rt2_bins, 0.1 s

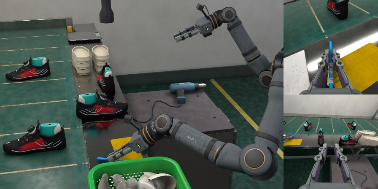R 629 -114 289, 70 60 -39, 66 -75 3, 22. L 563 464 21, 71 36 -60, 38 -92 -10, 8. Camera -184 1425 823, 50 -76 -42, -84 -55 0

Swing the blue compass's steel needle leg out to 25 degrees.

0 128 128 128 128 128 128 202 128 128 128 128 128 128 197
